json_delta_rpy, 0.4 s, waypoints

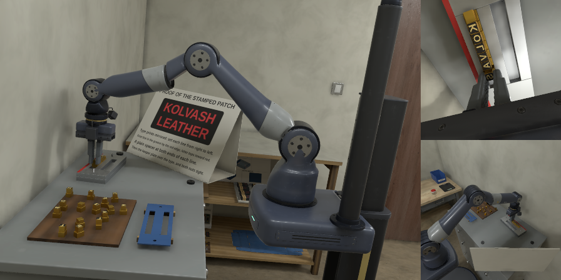R 682 -97 997, 0 0 -100, -100 9 0, 11. Base. Camera 377 1059 1379, -5 -97 -23, -99 2 11

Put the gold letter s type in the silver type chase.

{"arm": {"position": {"x": -0.3, "y": -2.2, "z": -7.1}, "grip": 0.07}, "base": {"forward": 0.0, "left": -0.1, "turn_left": 0.0}}
